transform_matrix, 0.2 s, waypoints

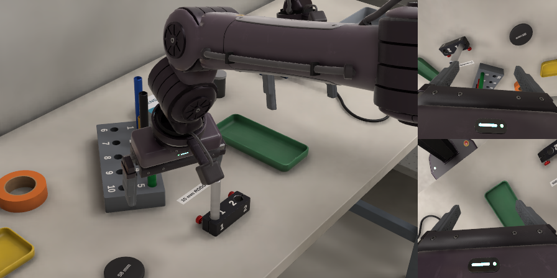R 432 105 116, -28 15 -95, 48 88 0, 110. L 421 457 130, 27 -16 -95, 43 90 -3, 110. Camera -100 997 728, 53 -63 -57, -76 -65 2
right matrix: -0.831 0.478 -0.283 0.432 0.454 0.878 0.150 0.105 0.320 -0.004 -0.947 0.116; gripper: 0.110
left matrix: -0.860 0.435 0.267 0.421 0.404 0.900 -0.164 0.457 -0.312 -0.033 -0.949 0.130; gripper: 0.110

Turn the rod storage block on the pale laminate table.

right matrix: -0.604 0.721 -0.341 0.470 0.630 0.693 0.350 0.132 0.489 -0.003 -0.872 0.096
left matrix: -0.703 0.614 0.358 0.482 0.546 0.789 -0.280 0.448 -0.455 -0.002 -0.891 0.111
